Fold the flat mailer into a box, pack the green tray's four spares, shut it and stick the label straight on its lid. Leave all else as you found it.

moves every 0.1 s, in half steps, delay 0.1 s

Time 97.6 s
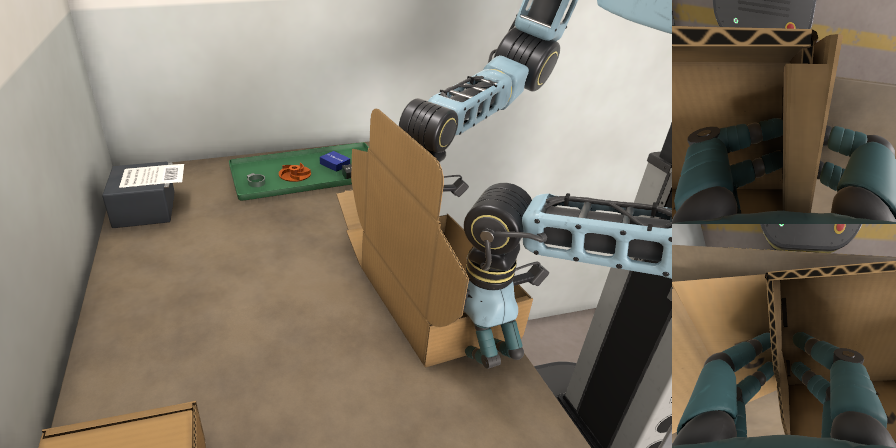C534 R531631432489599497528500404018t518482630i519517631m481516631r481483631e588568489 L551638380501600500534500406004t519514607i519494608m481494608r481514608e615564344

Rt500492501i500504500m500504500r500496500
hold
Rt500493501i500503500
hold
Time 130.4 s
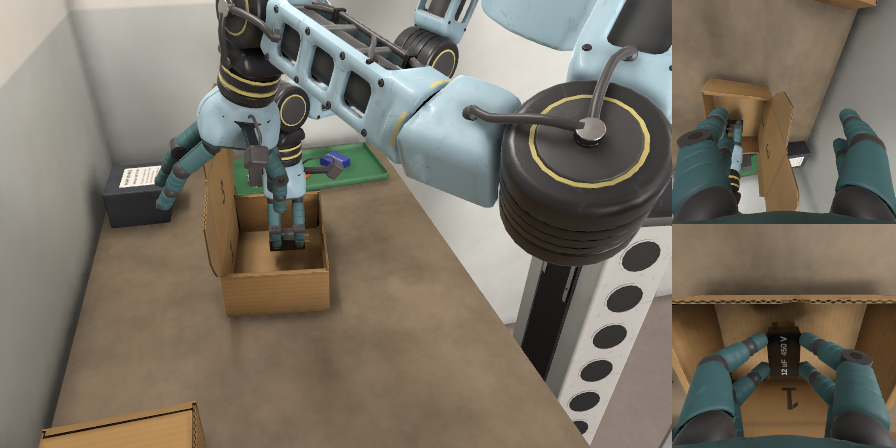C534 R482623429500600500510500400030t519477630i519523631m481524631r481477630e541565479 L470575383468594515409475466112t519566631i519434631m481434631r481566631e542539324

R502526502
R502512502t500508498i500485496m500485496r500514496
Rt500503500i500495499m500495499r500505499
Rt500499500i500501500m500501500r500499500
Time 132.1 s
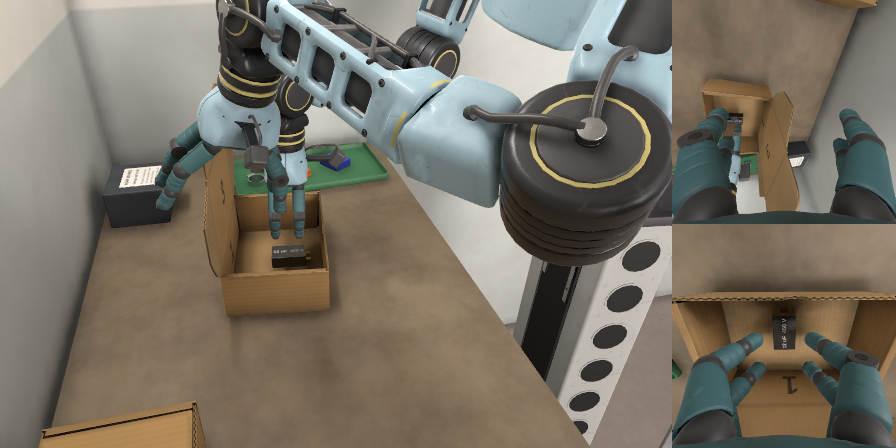C534 R482614431495600499510499400043t519471631i519529631m481529631r481471631e542566482 L470575383468594515409475466112t519566631i519434631m481434631r481566631e542539324

R490466624502492514500
R488490638502492512500
R486498644502490512500
R486500644502490512500
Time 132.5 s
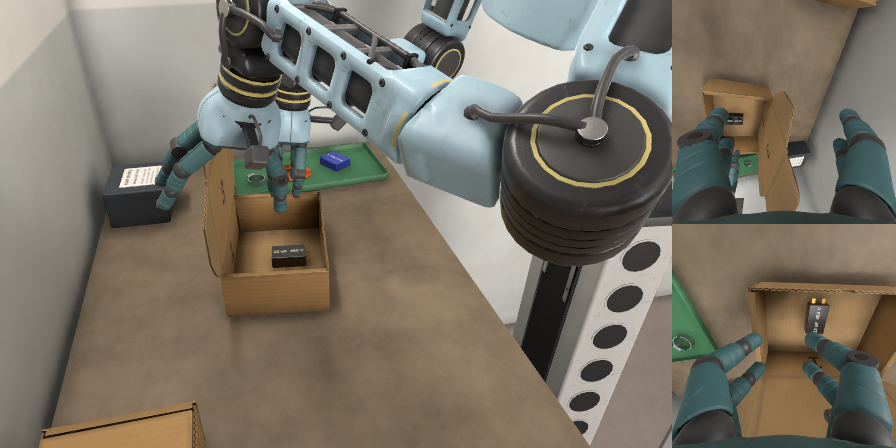C534 R480606448486599498513500401043t519470631i519529631m481529631r481471631e547567495 L470575383468594515409475466112t519566631i519434631m481434631r481566631e542539324

R484502642502490510500
R472508638502490508500e519480578
R454514629502490502500e497478560
R429520615504490496500e462478536
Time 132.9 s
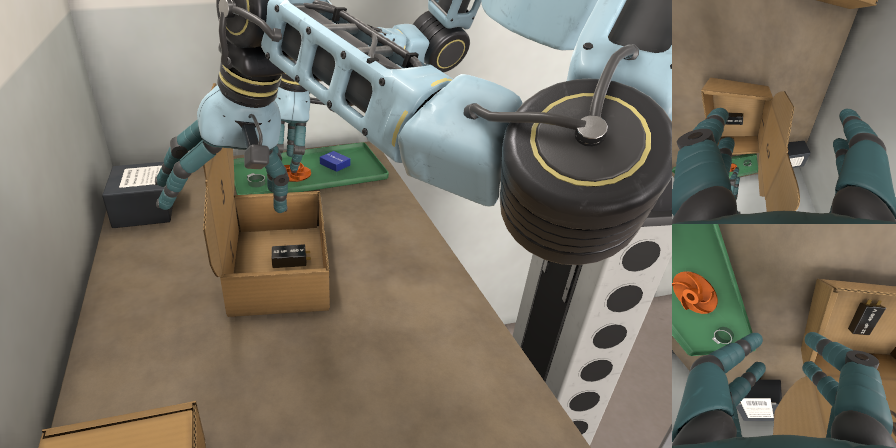C534 R477606471480598497519501402043t519470631i519529631m481529631r481471631e552565511 L470575383468594515409475466112t519566631i519434631m481434631r481566631e542539324

R409528599504490490500
R397530585504492488500
R397532577504492486500
R413526563502494488500
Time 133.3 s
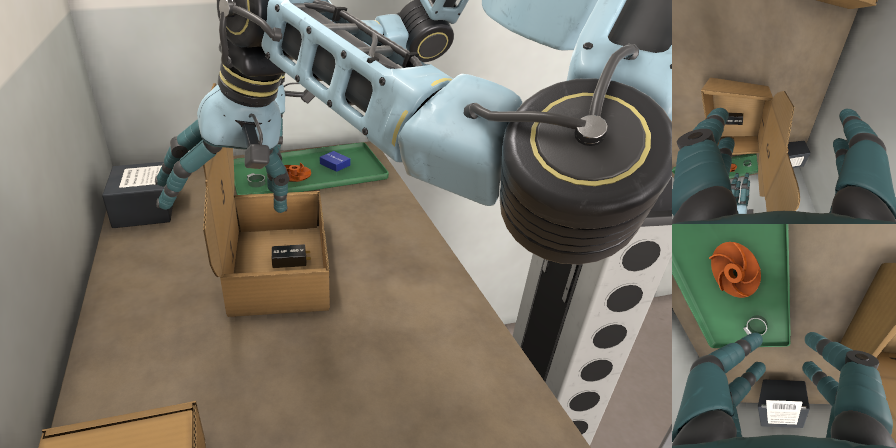C534 R463611488485599498525502403043t519470631i519529631m481529631r481471631e543561515 L470575383468594514409475466112t519566631i519434631m481434631r481566631e542539324

R433518547502494492500
R462510528502496496500
hold
R496500502
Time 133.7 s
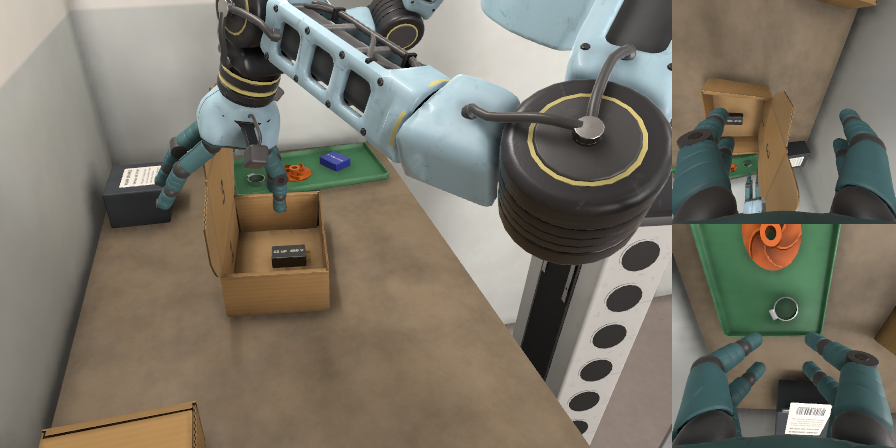C534 R450614497491600498529501404043t519470631i519529631m481529631r481471631e531556513 L469575383468594514409475466112t519566631i519434631m481434631r481566631e542539324

hold
hold
hold
hold
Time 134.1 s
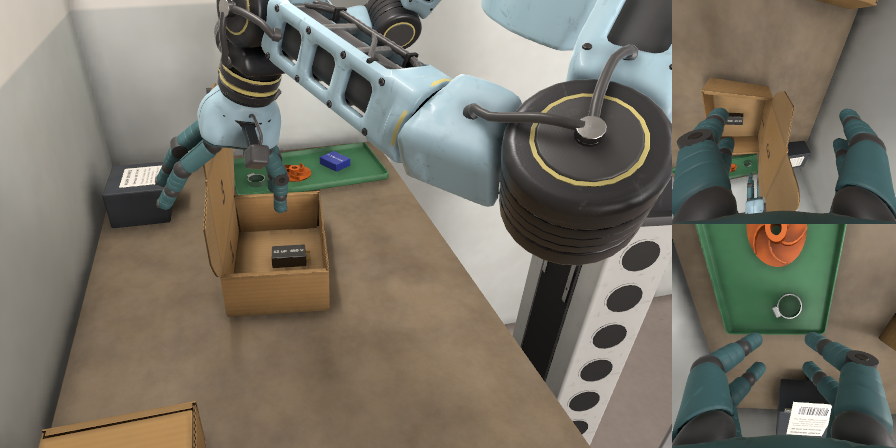C534 R450615498491600499529502404043t519470631i519529631m481529631r481471631e530556513 L470575383468594514409475466112t519566631i519434631m481434631r481566631e542539324

hold
R502500498
hold
hold
R502498498
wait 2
R510506500500492498500t500501500
R518514502502482496500t500500501i500499500m500499500r500501500
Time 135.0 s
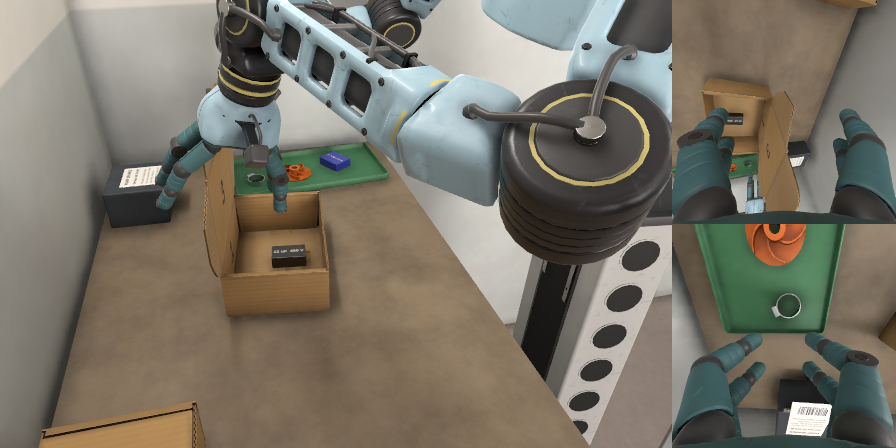C534 R450615497491600499529502404043t519470631i519529631m481529631r481471631e530556513 L470575383468594514409475466112t519566631i519434631m481434631r481566631e542539324

R530528504502466492500t500504500i500494499m500494499r500506499
R538540504502454490500t500502500i500498500m500498500r500502500
R542554505502450488500t500505499i500494499m500494499r500506499
R540562504502452490500t500501500i500501500m500501500r500499500
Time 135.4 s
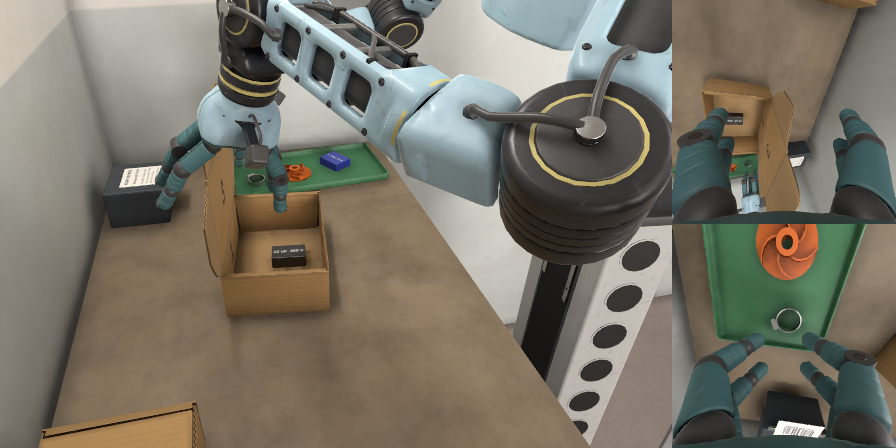C534 R454620498496600499547501411038t519473631i519526631m481526631r481474630e531556514 L470575383468594514409475466112t519566631i519434631m481434631r481566631e542539324

R528562502502468494500t500504499i500494499m500494499r500506499
R516556500502482496500t500499501i500501501m500501501r500499501
R508542500t500504499i500494499m500494499r500505499
R504530500t500500501i500500501m500500501r500499501
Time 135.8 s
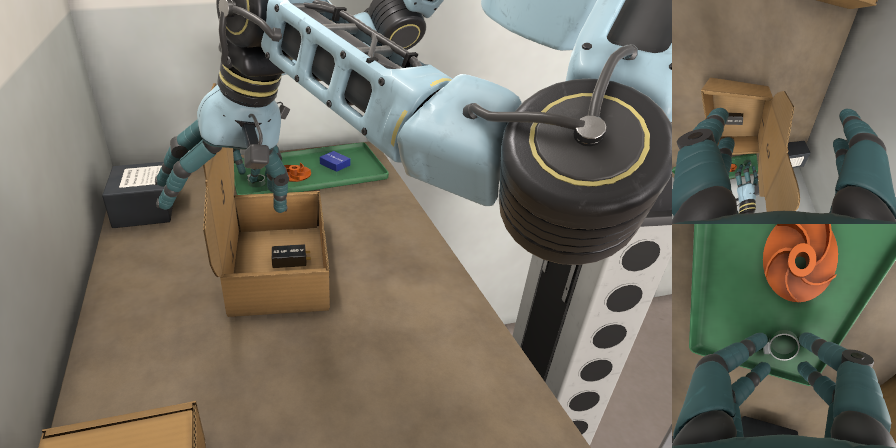C534 R458630498500600499562500421033t519475631i519524631m481524631r481476630e532556514 L470575383468594514409475466112t519566631i519434631m481434631r481566631e542539324

R502516500i500501500m500501500
Rt500504501i500497501m500497501r500503501
Rt500505500
Rt500506499r500505500
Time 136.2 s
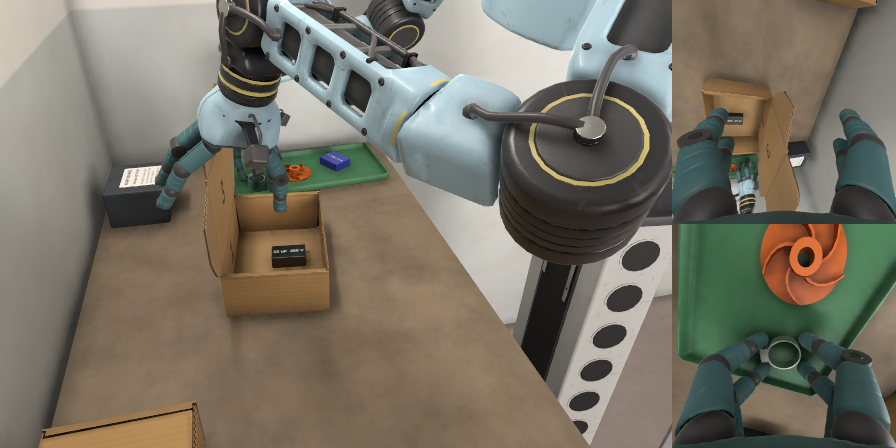C534 R459633498500600500562500422029t519477631i519522631m481522631r481477631e531557513 L470575383468594514409475466112t519566631i519434631m481434631r481566631e542539324

Rt500506500i500495500m500495500r500505500
Rt500505500i500495500m500495500r500505500
Rt500504500i500495500m500495500r500505500
Rt500499500i500499500m500500499r500502500
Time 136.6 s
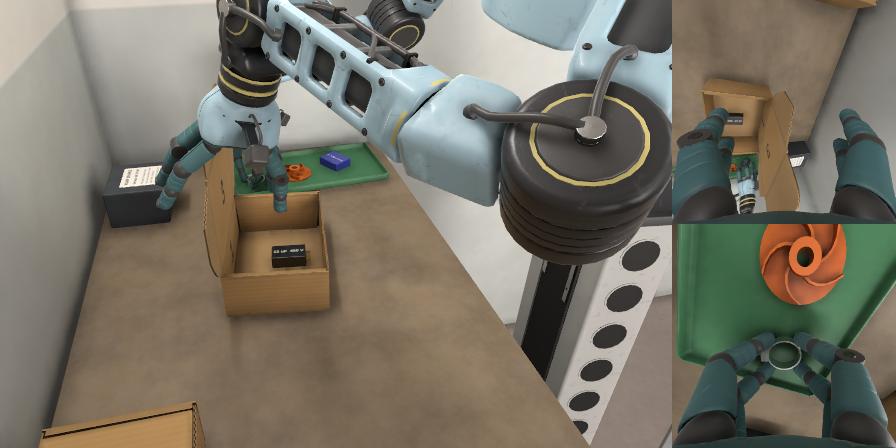C534 R459633498500600500562500422018t519483631i519518631m481518632r481482631e531557513 L470575383468594514409475466112t519566631i519434631m481434631r481566631e542539324

Rt500505498i500493497m500492497r500507497
Rt500510496i500485494m500485494r500513495
Rt500514494i500480491m500479491r500519491
R502496500i500482492m500481492r500517492
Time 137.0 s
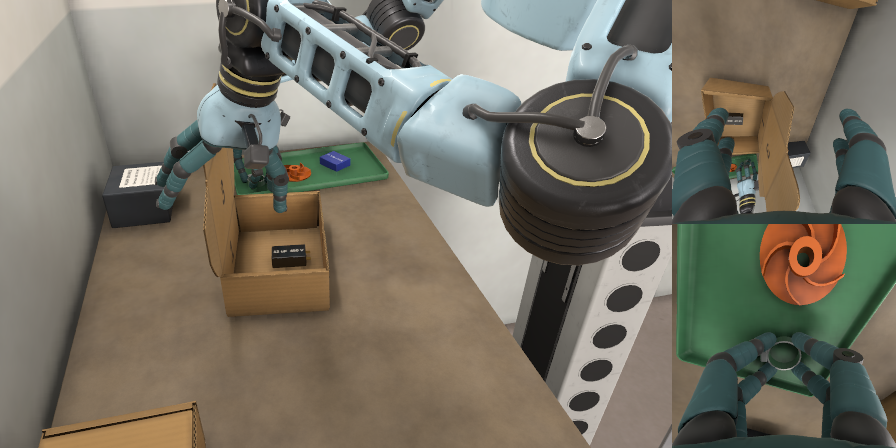C534 R459633498500600500562500421014t519485630i519515630m481515631r481485630e531557513 L470575383468594514409475466112t519566631i519434631m481434631r481566631e542539324

R502480500t499511496r500517493
R504460500
R508430492500504502500
R520410482498508506500
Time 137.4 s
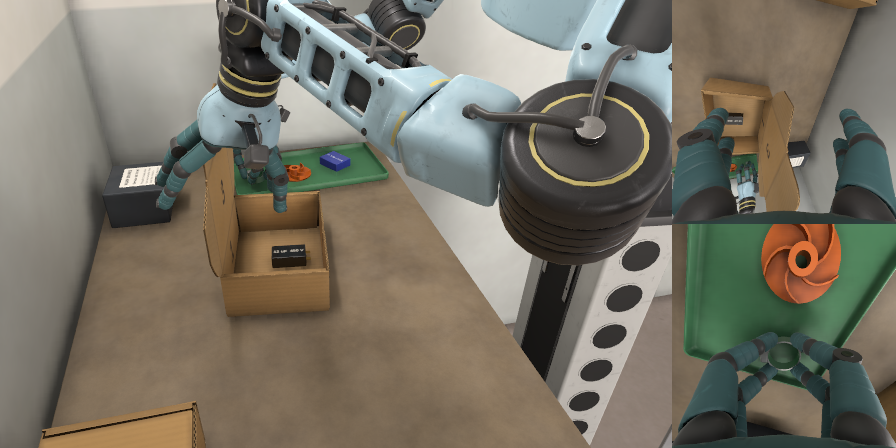C534 R459629498500600500562500421011t519486630i519514630m481514630r481485630e532556514 L470575383468594514409475466112t519566631i519434631m481434631r481566631e542539324

R541404458496520512500e554514525
R563410437494530518500e574524517
R577422415494538522500e584532501
R579434401492542522500
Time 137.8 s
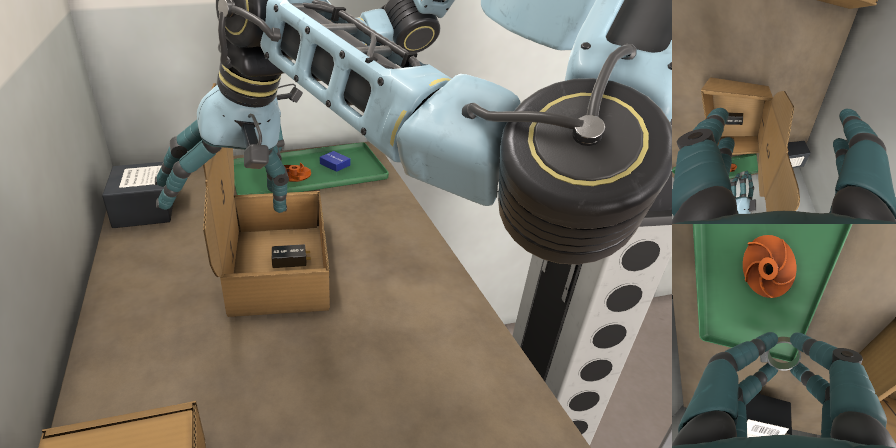C534 R465615491492600498552503415011t519486630i519514630m481514630r481485630e539558518 L470575383468594514409475466112t519566631i519434631m481434631r481566631e542539324

R561450385492540518500
R540466370492536514500
R512482360494530508500
R494492354494526504500
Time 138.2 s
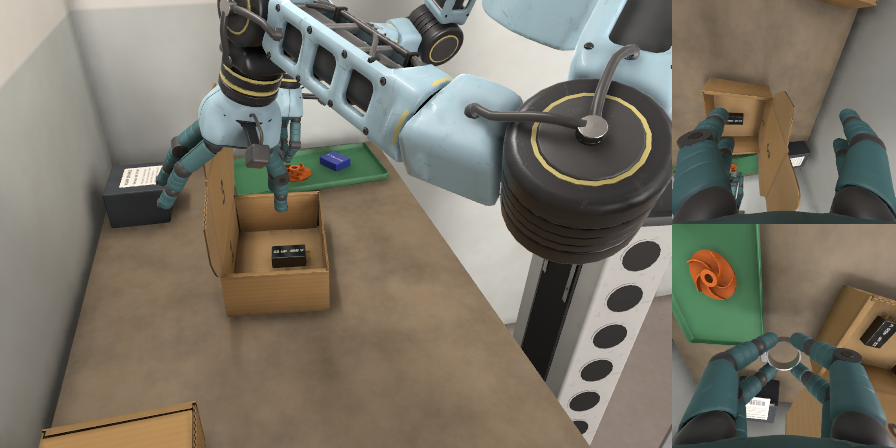C534 R474607472481598497532504405011t519486630i519514630m481514630r481485630e549563514 L470575383468594514409475466112t519566631i519434631m481434631r481566631e541539324

R484498354496522502500e459514389
R482500354496520502500
R482500356496520502500
R482500360496518504500
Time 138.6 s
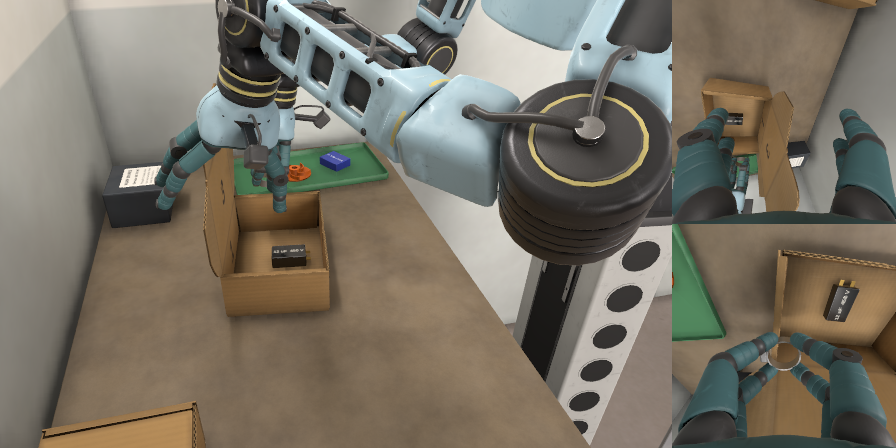C534 R471607449480598498519502402011t519486630i519514630m481514630r481485630e544566497 L469575383468594514409475466112t519566631i519434631m481434631r481566631e541539324

R483500380496516504500
R487500406496512502500
R495500444496508502500
R498498474
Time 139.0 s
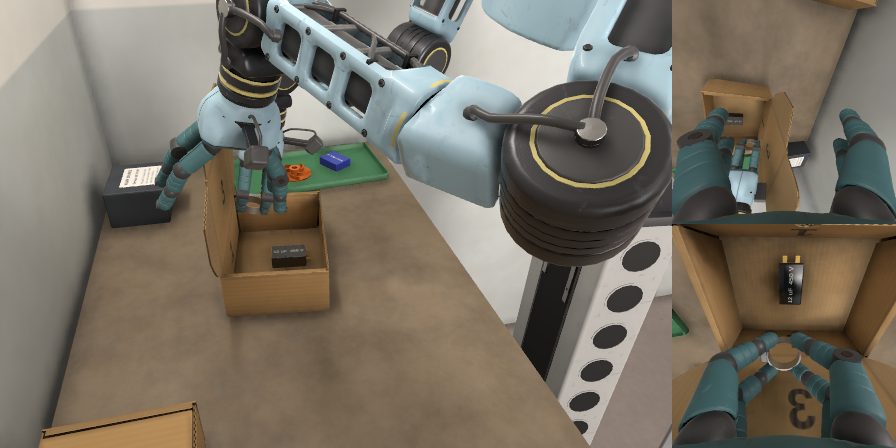C534 R468607429479598499511501401011t519486630i519514630m481514630r481485630e538564481 L470575383468594514409475466112t519566631i519434631m481434631r481566631e542539324

hold
hold
hold
Ri501484493m501483492r501517492
hold
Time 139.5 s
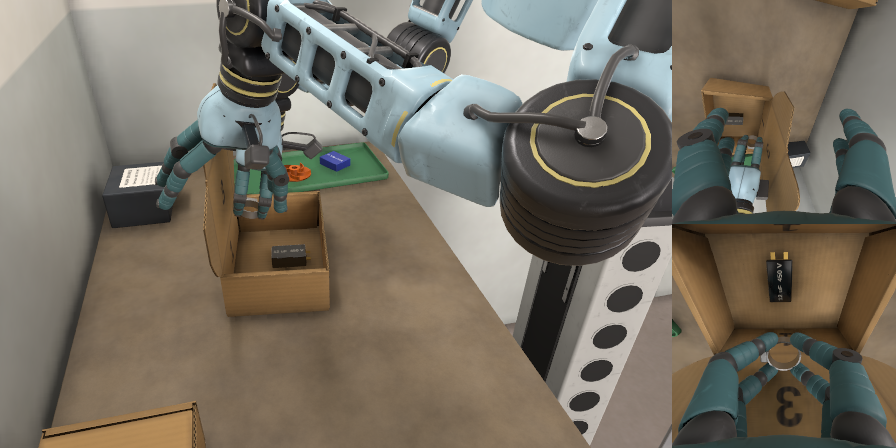C534 R468607427478598498509500400011t519486630i519514630m481514630r481485630e537563479 L470575383468594515409475466112t519566631i519434631m481434631r481566631e542539324

hold
R502500504
hold
hold
R502498504
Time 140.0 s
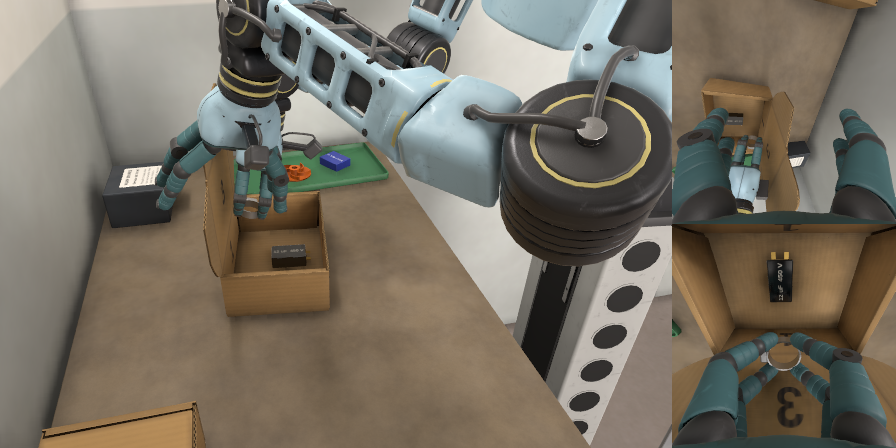C534 R468607427478598498509500400012t519486630i519514630m481514630r481486630e537564479 L470575383468594515409475466112t519566631i519434631m481434631r481566631e542539324

Ri501484493m501483493r501517493
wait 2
R502514502500500494500i501484493m501483493r501517493
R502532502500500488500i501484493m501483493r501517493
R500558502502500482500i501484493m501483493r501517493
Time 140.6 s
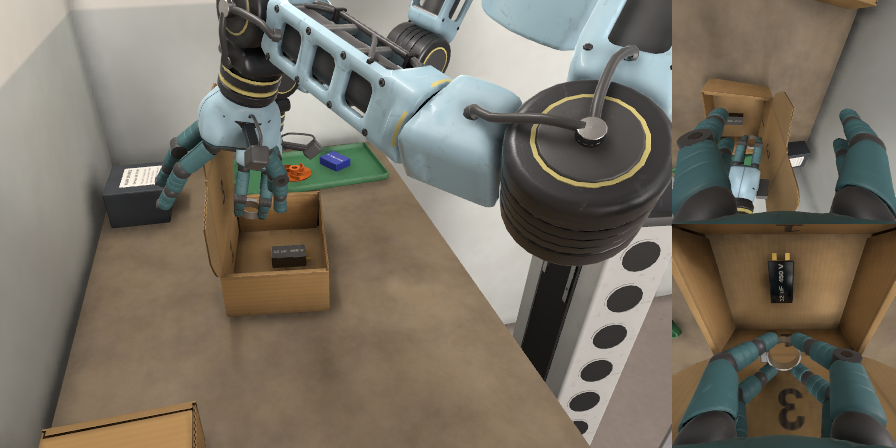C534 R468608428480598498510500400012t519486630i519514630m481514630r481486630e537564479 L470575383468594515409475466112t519566631i519434631m481434631r481566631e542539324

R500576502502500482500i501484493m501483493r501517493
R500582502502500484500i501484493m501483493r501517493
R502578502i501484493m501483493r501517493
R502570502i501484493m501483493r501517493
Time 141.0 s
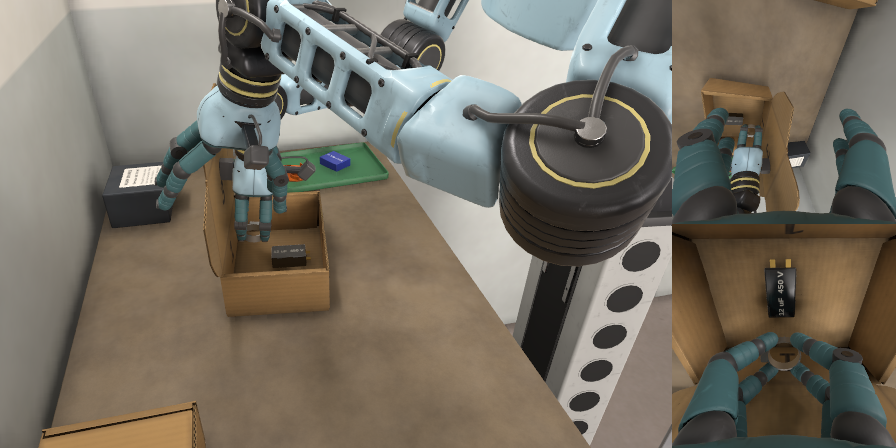C534 R468620428490599499509500400012t519486630i519514630m481514630r481486630e534562476 L470575383468594515409475466112t519566631i519434631m481434631r481566631e542539324

R504562500i501484493m501483493r501517493
R502550500i502484493m502483492r502517492
R502536502i502484493m502483492r502517492
R502520502i502484493m502483492r502517492
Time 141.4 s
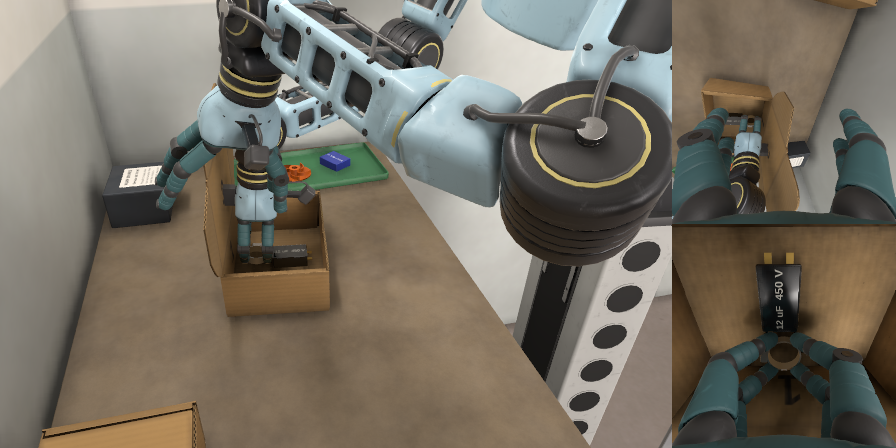C534 R468630427491600500510500400012t519486630i519514630m481514630r481486630e533561474 L470575383468594515409475466112t519566631i519434631m481434631r481566631e542539324

Rt499507498i501487495m501487495r501513495
R502502502t500502499i500496498m500496498r500504498
Rt500499500i500501500m500501500r500499500
Rt500497500i500503500m500503500r500497500
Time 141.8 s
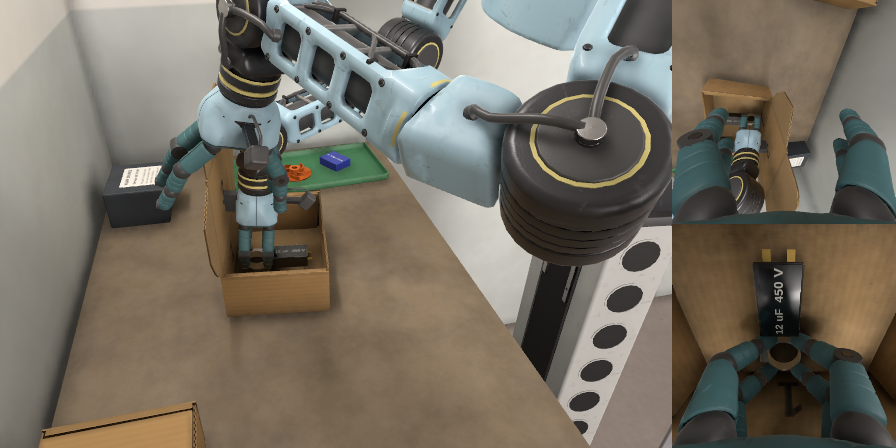C534 R468632427491600499510500400013t519485630i519515630m481515630r481484630e533560474 L470575383468594515409475466112t519566631i519434631m481434631r481566631e542539324

Rt500495500i500505500m500505500r500496500
Rt499489500i500511500m500510500r500490500
Rt499488500i500512500m500511500r500489500
Rt499493500i500507500m500507500r500493500
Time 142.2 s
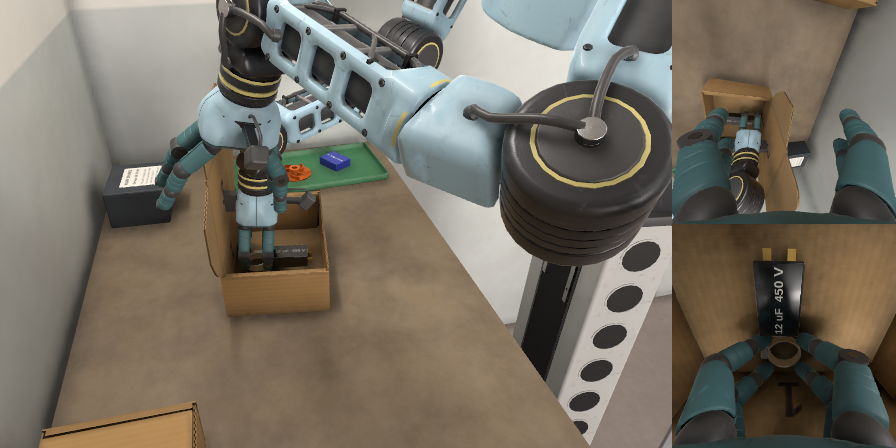C534 R468632427491600499510500400028t519478630i519522631m481522631r481478631e533560474 L470575383468594515409475466112t519566631i519434631m481434631r481566631e542539324

Ri500502500m500503500
Rt500501501r500500501
R502496502
R502478502
R502456502
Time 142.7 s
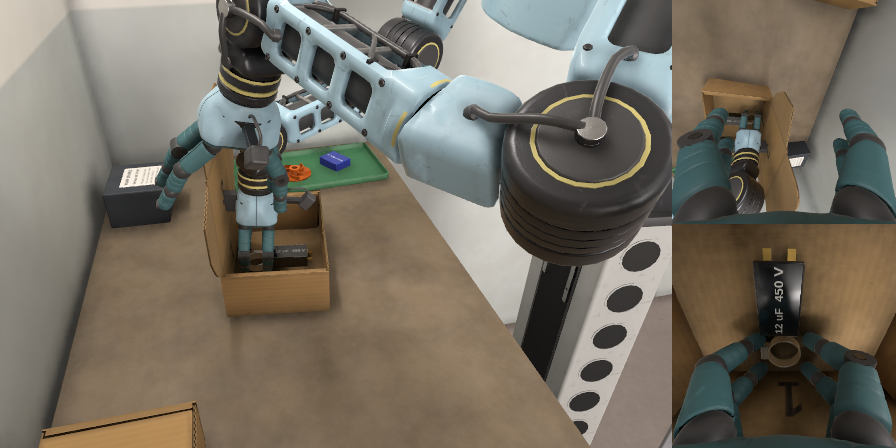C534 R468632427491600499510500400037t519473631i519527631m481527631r481473631e533560474 L470575383468594515409475466112t519566631i519434631m481434631r481566631e542539324

R502420502498500504500
R504392506498502508500t500499500i500501501m500501501r500499500
R508382524498506514500
R515390550496514516500t500496500i500504501m500503501r500496500e537524542
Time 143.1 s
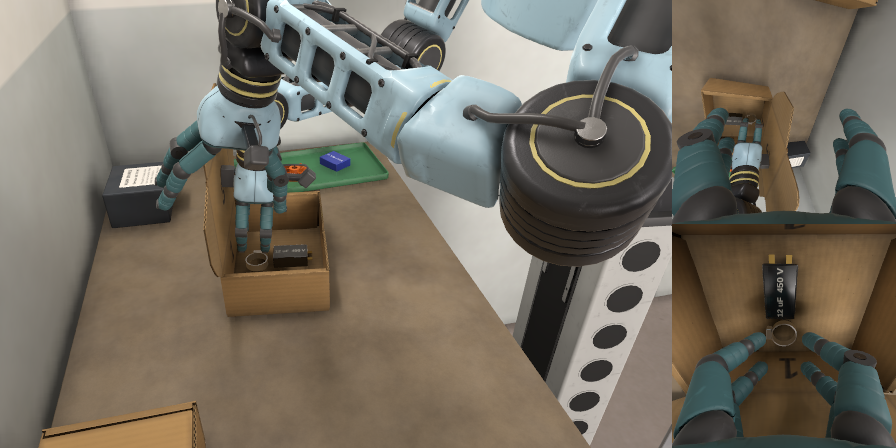C534 R468619428488599498509499400037t519473631i519527631m481527631r481473631e534562477 L470575383468594515409475466112t519566631i519434631m481434631r481566631e542539324

R523420582496524514500i500503500m500503500
R529454610494532510500t500495500i500505500m500505500r500495500
R530480628494536508500
R532492634492538506500t500495500i500505500m500505500r500495500
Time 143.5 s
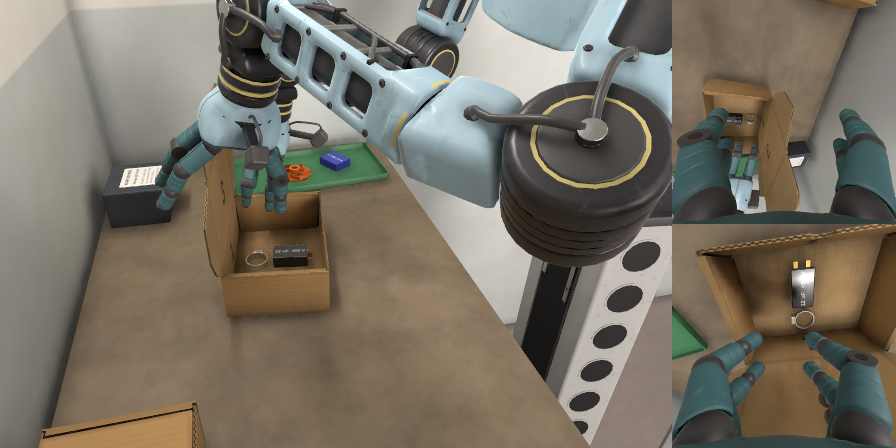C534 R471607441480598497496496400046t519469631i519531631m481531631r481469631e542566485 L470575383468594515409475466112t519566631i519434631m481434631r481566631e542539324

R532496636492540506500i500504500
R532498636492540504500t500495500i500505500m500505500r500495500
R534500636494540504500i500504500m500504500r500496500e575500557
R534502638494538502500t500496500i500504500m500504500r500496500e575496551
